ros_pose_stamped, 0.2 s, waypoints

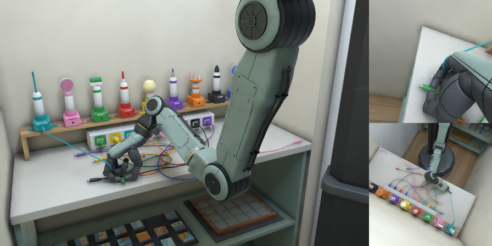R 535 -17 -5, -16 18 -97, 76 66 0, 0, tips 23 48 127, 25 71 129, 8 52 86, -13 48 77. Base. Camera -130 632 533, 52 -78 -35, -84 -55 -2
pose: {position: {x: 0.5349, y: -0.0174, z: -0.0046}, orientation: {x: -0.412, y: -0.903, z: -0.052, w: 0.110}}
gripper: {position: 0.0000}
thumb: {thumb_x: 0.0228, thumb_y: 0.0479, thumb_z: 0.1266}
index: {index_x: 0.0245, index_y: 0.0714, index_z: 0.1287}
middle: {middle_x: 0.0081, middle_y: 0.0524, middle_z: 0.0861}
ring: {ring_x: -0.0134, ring_y: 0.0485, ring_z: 0.0771}
base: {forward: 0.0000, left: 0.0000, turn_left: 0.000}

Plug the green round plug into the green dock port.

pose: {position: {x: 0.5340, y: -0.0164, z: -0.0027}, orientation: {x: -0.408, y: -0.905, z: -0.051, w: 0.110}}
gripper: {position: 0.0004}
thumb: {thumb_x: 0.0258, thumb_y: 0.0685, thumb_z: 0.1139}
index: {index_x: 0.0281, index_y: 0.0506, index_z: 0.1173}
middle: {middle_x: 0.0081, middle_y: 0.0524, middle_z: 0.0821}
ring: {ring_x: -0.0134, ring_y: 0.0485, ring_z: 0.0741}
